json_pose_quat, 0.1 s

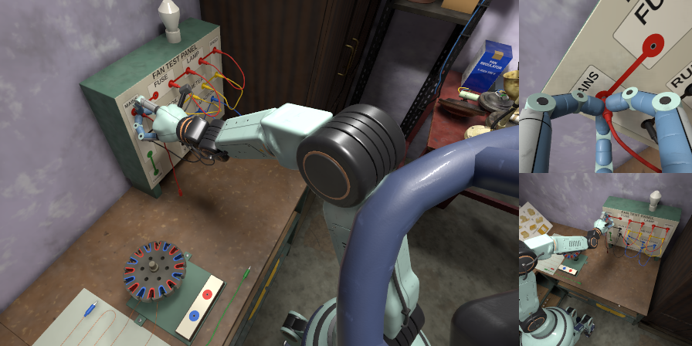R 663 -151 365, 99 -3 -13, -13 -16 -98, 6, tips 0 -10 129, 10 3 132, -11 4 132. Base. Camera 141 236 852, 26 -58 -77, -88 -46 5
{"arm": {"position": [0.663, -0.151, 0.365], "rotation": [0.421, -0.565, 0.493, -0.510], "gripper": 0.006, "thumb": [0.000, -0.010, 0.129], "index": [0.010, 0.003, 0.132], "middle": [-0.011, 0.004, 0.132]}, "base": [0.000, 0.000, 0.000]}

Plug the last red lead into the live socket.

{"arm": {"position": [0.668, -0.151, 0.365], "gripper": 0.000, "thumb": [0.000, -0.003, 0.125], "index": [-0.006, -0.004, 0.120], "middle": [0.005, -0.003, 0.120]}}
